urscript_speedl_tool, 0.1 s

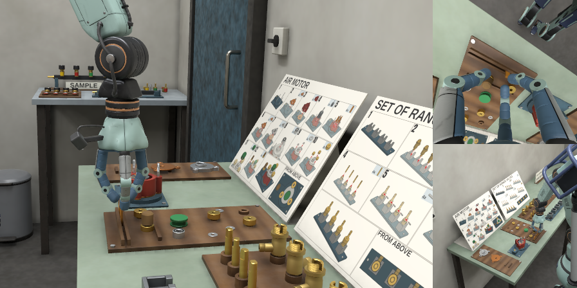R -159 304 899, 1 100 0, -26 0 97, 27, tips 0 -36 147, 13 7 147, -12 7 147. Base. Camera 364, 1 22 98, 100 -4 0

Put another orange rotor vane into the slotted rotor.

speedl(in_tool([0.000, 0.000, 0.000, 0.00, 0.00, 0.00]), a=5)
rq_move(201)
set_thumb([0.000, 0.000, 0.000])
set_index([0.000, 0.000, 0.000])
set_middle([0.000, 0.000, 0.000])
set_base([0.000, 0.000, 0.00])
